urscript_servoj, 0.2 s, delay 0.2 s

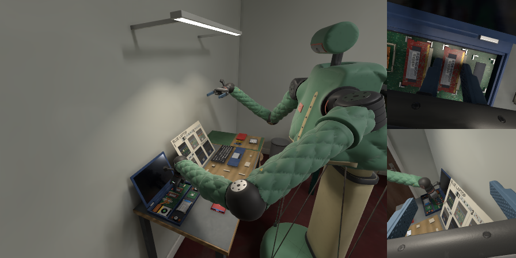R joints 0 49 26 124 -74 59 -34, 635 -442 474, 62 77 -14, 78 -63 2, 110. L joints 68 35 -92 89 -118 60 42, 852 102 26, 25 -15 -96, -32 -94 6, 29. Torso joints 798. Base. Camera 584 939 771, 15 -91 -38, -99 -14 -6
servoj([0.0006, 0.8581, 0.4488, 2.1610, -1.2860, 1.0228, -0.6017]) # right
rq_move(0) # right
servoj([1.1784, 0.6033, -1.5996, 1.5507, -2.0554, 1.0490, 0.7325]) # left
rq_move(188) # left
set_torso([0.798])
set_base([0.000, 0.000, 0.0000])

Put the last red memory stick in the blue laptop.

servoj([0.0003, 0.8583, 0.4500, 2.1616, -1.2855, 1.0230, -0.6012]) # right
servoj([1.1786, 0.6035, -1.5997, 1.5526, -2.0563, 1.0508, 0.7342]) # left
rq_move(153) # left
set_base([0.000, 0.000, 0.0002])
